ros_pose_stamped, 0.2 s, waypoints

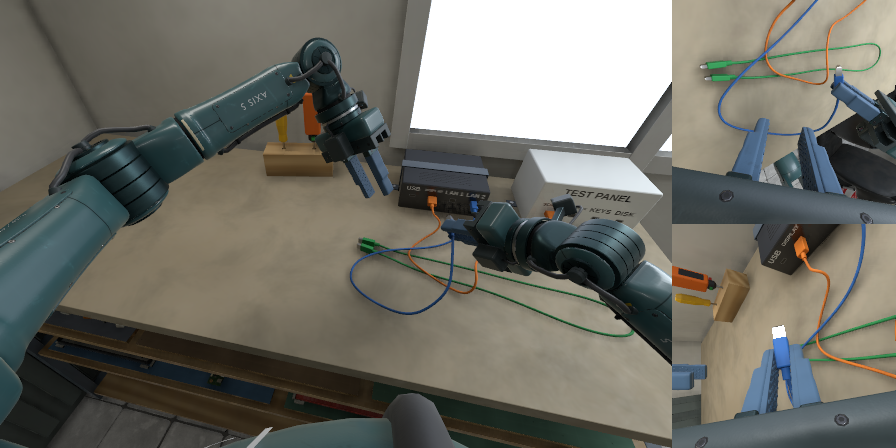R 526 -94 129, 64 55 -53, 1 -70 -72, 13. L 542 44 183, -15 -52 -84, -36 -76 54, 30. Base. Head 13 42. Camera 111 18 485, 73 16 -67, 22 -98 0
right_pose: {position: {x: 0.5256, y: -0.0943, z: 0.1286}, orientation: {x: -0.865, y: 0.130, z: -0.317, w: 0.367}}
right_gripper: {position: 0.0129}
left_pose: {position: {x: 0.5417, y: 0.0441, z: 0.1833}, orientation: {x: 0.939, y: -0.198, z: -0.021, w: 0.281}}
left_gripper: {position: 0.0299}
base: {forward: 0.0000, left: 0.0000, turn_left: 0.000}
head: {pan: 0.220, tilt: 0.733}

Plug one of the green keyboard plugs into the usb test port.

right_pose: {position: {x: 0.5424, y: -0.1363, z: 0.1202}, orientation: {x: -0.885, y: 0.111, z: -0.323, w: 0.316}}
right_gripper: {position: 0.0000}
left_pose: {position: {x: 0.5496, y: 0.0486, z: 0.1720}, orientation: {x: 0.920, y: -0.272, z: 0.013, w: 0.283}}
base: {forward: -0.0001, left: 0.0000, turn_left: 0.000}
